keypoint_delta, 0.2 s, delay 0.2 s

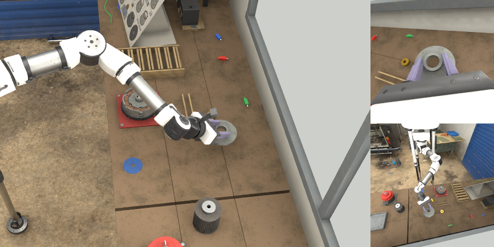R 208 1376 1098, 69 56 45, 55 0 -84, 47. Base. Camera 2274, 5 78 63, 100 -6 0

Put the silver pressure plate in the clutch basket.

R409466507463501519471500558 B500500500
